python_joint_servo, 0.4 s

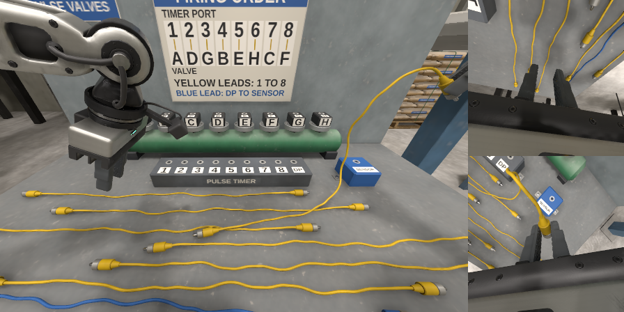R joints 130 67 -86 87 -76 107 -31, 430 -374 281, 39 14 -91, 80 -55 25, 16. L joints 138 36 -118 114 -65 103 -24, 359 221 137, -1 43 -90, -100 -2 0, 26. Torso joints 283. Base. Head 0 32. Camera 129 0 327, 84 0 -54, 0 -100 0
right.servo_j([2.275, 1.161, -1.496, 1.526, -1.323, 1.870, -0.549])
right.gripper.move(0.016)
left.servo_j([2.404, 0.629, -2.057, 1.991, -1.128, 1.797, -0.420])
left.gripper.move(0.026)
torso.move(0.283)
base.move(0.000, 0.000, 0.000)
head.move(0.001, 0.565)

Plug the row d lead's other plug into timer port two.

right.servo_j([2.274, 1.163, -1.496, 1.527, -1.322, 1.869, -0.549])
right.gripper.move(0.000)
left.servo_j([2.333, 0.325, -1.971, 1.887, -1.000, 1.713, -0.222])
